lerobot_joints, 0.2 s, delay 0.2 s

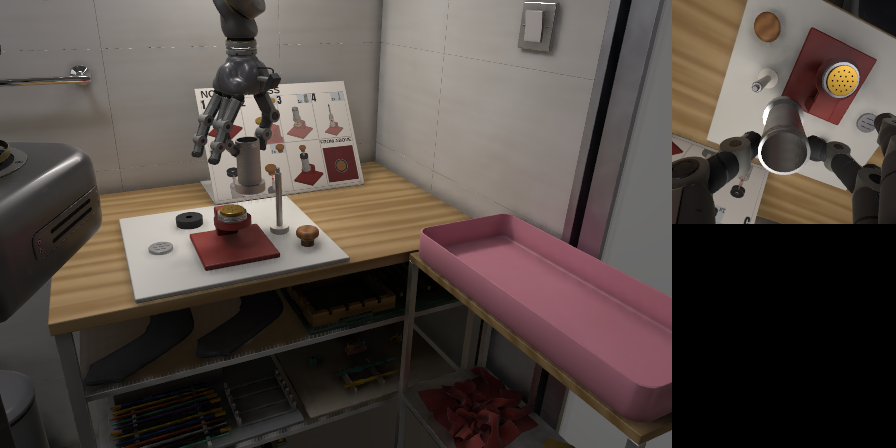R joints 32 59 36 70 -55 72 -148, 734 -143 206, 1 -1 -100, -71 70 -1, 43, tips 0 -34 176, 30 100 175, 0 32 178, -30 100 174. Torso joints 881. Base. Camera -340 -330 497, 92 0 -40, 1 -100 2
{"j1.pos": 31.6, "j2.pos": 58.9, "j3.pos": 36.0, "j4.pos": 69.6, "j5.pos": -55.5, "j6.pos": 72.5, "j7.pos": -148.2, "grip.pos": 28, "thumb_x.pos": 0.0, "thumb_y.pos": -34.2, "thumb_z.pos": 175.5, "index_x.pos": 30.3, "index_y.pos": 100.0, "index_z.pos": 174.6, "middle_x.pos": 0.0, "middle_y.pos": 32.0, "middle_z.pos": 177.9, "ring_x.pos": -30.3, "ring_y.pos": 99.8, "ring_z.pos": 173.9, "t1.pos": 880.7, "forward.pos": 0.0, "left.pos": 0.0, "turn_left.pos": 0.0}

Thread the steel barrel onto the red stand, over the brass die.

{"j1.pos": 40.5, "j2.pos": 47.5, "j3.pos": 41.0, "j4.pos": 91.3, "j5.pos": -53.8, "j6.pos": 64.2, "j7.pos": -154.4, "grip.pos": 18, "thumb_x.pos": 0.0, "thumb_y.pos": -13.2, "thumb_z.pos": 169.5, "index_x.pos": 30.3, "index_y.pos": 96.0, "index_z.pos": 175.6, "middle_x.pos": 0.0, "middle_y.pos": -0.5, "middle_z.pos": 166.5, "ring_x.pos": -30.3, "ring_y.pos": 94.3, "ring_z.pos": 176.7, "t1.pos": 880.7, "forward.pos": 0.0, "left.pos": 0.0, "turn_left.pos": 0.0}
